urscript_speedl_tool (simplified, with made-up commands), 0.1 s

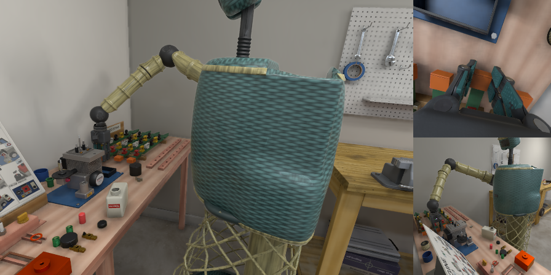R -529 488 1099, 0 100 -1, -98 0 20, 35. Base. Camera 529, 2 29 96, 100 -7 0

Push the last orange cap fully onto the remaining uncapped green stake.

speedl(in_tool([0.000, 0.000, 0.000, 0.00, 0.00, 0.00]), a=5)
rq_move(210)
set_base([0.000, 0.000, 0.00])
